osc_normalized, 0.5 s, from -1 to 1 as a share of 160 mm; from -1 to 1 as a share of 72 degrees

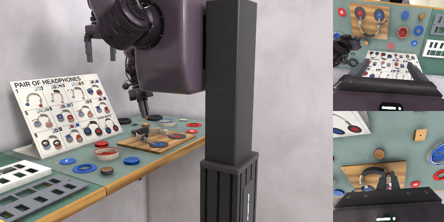R 402 -267 89, -24 0 -97, -1 -100 0, 12. L 440 -58 341, 0 0 -100, 0 100 0, 110. Base. Camera -443 804 375, 55 -81 -20, -83 -56 -1

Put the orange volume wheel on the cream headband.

[-0.010, 0.001, 0.003, 0.000, -0.002, 0.000, 1.00, -0.017, 0.001, 0.007, -0.001, -0.002, 0.000, -1.00, -0.282, 0.000, -0.001]
